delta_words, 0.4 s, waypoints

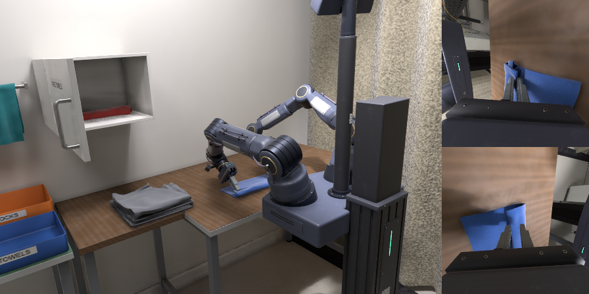R 215 608 1590, 30 86 -42, 49 -52 -70, 19. L 40 638 1454, 44 64 -63, -37 77 52, 6. Base. Camera 665, -2 28 96, 100 6 0

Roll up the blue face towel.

R right 7 up 7 near 10 tipaway 13 tipleft 9 open 12 L right 0 tipaway 0 open 1 B500500500
